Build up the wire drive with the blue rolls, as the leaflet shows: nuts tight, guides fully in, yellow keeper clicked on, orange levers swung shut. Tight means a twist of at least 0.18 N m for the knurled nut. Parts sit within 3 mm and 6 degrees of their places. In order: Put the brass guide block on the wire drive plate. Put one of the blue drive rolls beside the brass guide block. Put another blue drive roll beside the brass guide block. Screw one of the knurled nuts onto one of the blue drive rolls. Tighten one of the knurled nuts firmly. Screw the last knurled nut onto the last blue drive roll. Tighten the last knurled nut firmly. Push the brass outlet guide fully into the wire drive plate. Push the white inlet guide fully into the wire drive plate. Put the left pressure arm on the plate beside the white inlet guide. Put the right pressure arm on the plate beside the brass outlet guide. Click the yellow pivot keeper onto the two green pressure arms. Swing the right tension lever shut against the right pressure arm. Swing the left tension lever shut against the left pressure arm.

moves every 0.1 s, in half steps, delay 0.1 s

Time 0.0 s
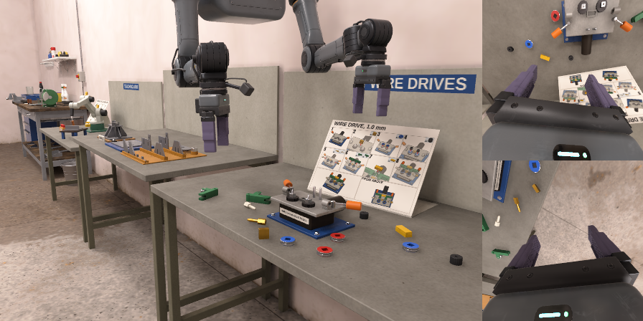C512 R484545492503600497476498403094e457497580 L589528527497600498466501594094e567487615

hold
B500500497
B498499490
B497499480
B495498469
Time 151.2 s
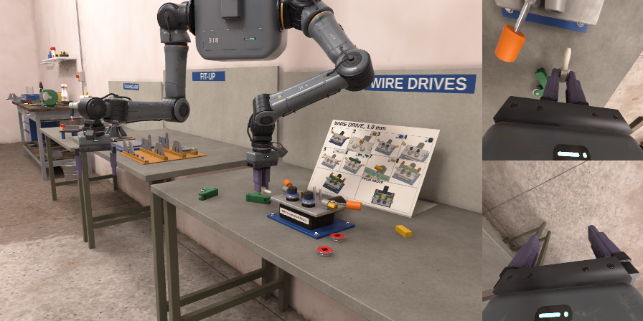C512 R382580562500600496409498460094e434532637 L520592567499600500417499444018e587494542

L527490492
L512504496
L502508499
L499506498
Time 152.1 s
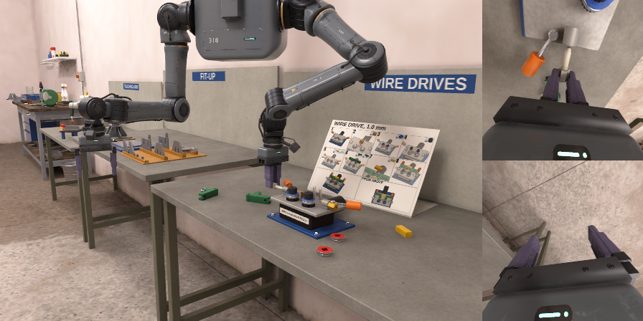C512 R381580562500600496409498460094e434532637 L525591565499600500418500443018e591492543

L507500492
L507500489
L507500489
L507500492
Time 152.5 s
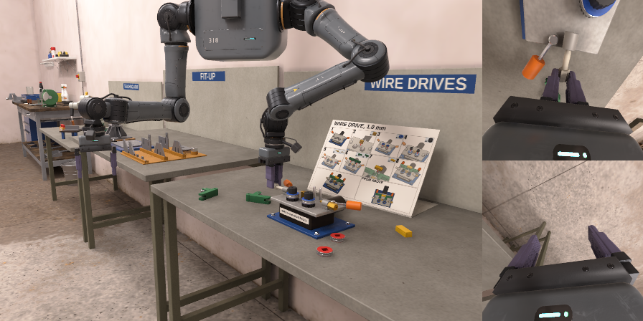C512 R381580562500600496409498460094e434532637 L526591564499600500418500443018e593491543

L507500492
L505500491
L507500489
L507500489
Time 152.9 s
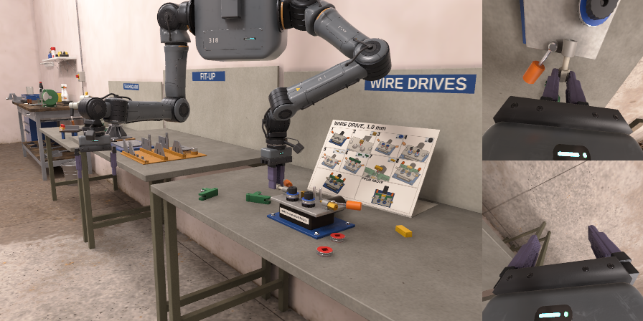C512 R381580562500600496409498460094e434532637 L527591562499600500418500443018e594490543

L505500491
L505500491
L505500491
L505500491
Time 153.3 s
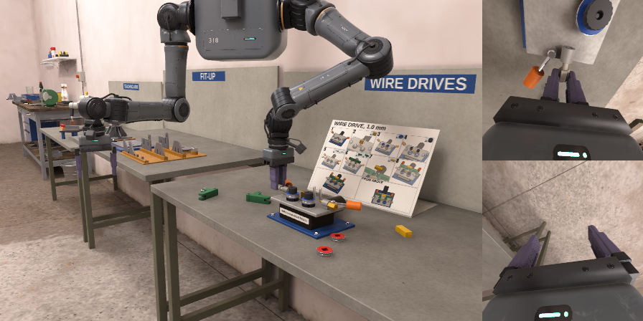C512 R381580562500600496409498460094e434532637 L529591560499600500418500443018e596489543

L507500489
L507500489
L508500491
L507500492
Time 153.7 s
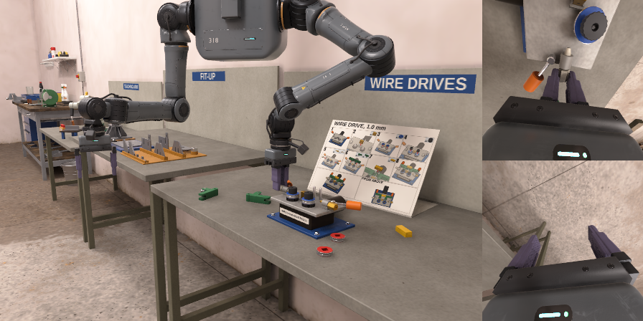C512 R381580562500600496409498460094e434532637 L530591558499600500418500443018e597487543

L505500494
L502500499500500500500
hold
L502500499499500498500
